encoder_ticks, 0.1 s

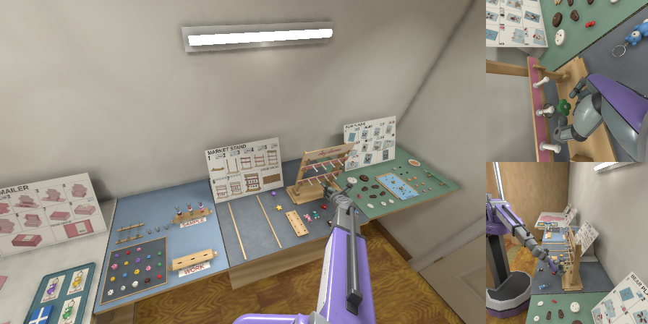R joints 28 69 123 61 -25 53, 757 -260 83, 88 45 -12, 25 -66 -71, 21, tips 17 20 106, 17 76 105, 6 36 87, -9 32 78, -18 33 70. Torso joints 689. Base. Camera 40 172 876, 75 2 -66, 2 -100 0
2371,2836,123,2737,1759,2652,21,17,20,106,17,76,105,6,36,87,-9,32,78,-18,33,70,689,0,0,2048

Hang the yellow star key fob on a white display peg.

2387,2835,106,2722,1739,2630,21,17,20,106,17,76,105,6,36,86,-9,32,78,-18,33,70,689,0,0,2048
